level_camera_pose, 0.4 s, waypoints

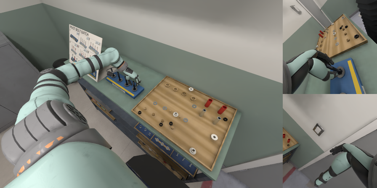R 506 73 -24, 0 100 0, 64 0 76, 81, tips 13 -10 103, 18 89 104, 3 90 105. L -76 509 493, 2 100 -2, -97 2 25, 21, tips 13 -22 105, 20 -56 105, 5 -57 106. Base. Head 40 47. Camera 581, -5 77 63, 100 6 0
R626518244500600500564500576081t500500500i500500500m500500500 L481627373502600498403502525021t500500500i500500500m500500500 B500500500 E500500

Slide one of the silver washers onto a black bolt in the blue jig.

L481614373502600498403502525022m500501500
